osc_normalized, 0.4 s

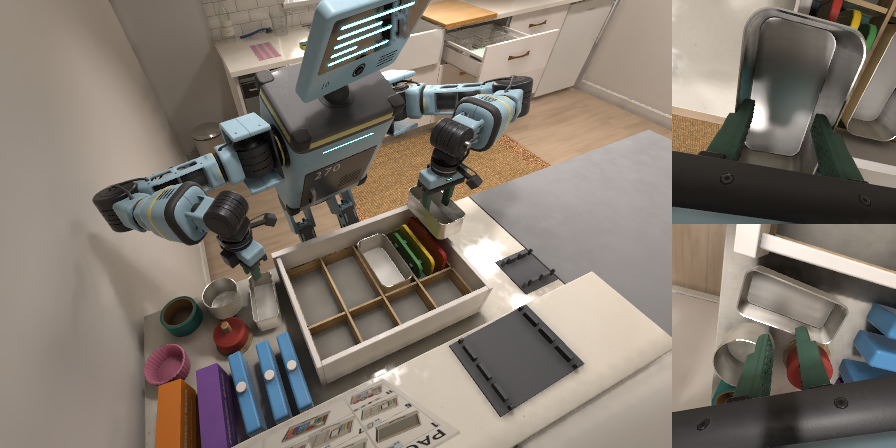R 309 -390 151, 0 0 -100, 94 34 0, 22. L 413 111 189, 0 0 -100, -12 -99 0, 54. Base. Camera 825 -419 802, -60 32 -73, 52 85 -6

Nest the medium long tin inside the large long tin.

[0.010, -0.004, -0.042, 0.003, -0.007, -0.461, 0.59, 0.007, -0.559, -0.003, -0.005, -0.001, -0.023, -0.04, 0.000, 0.000, 0.000]
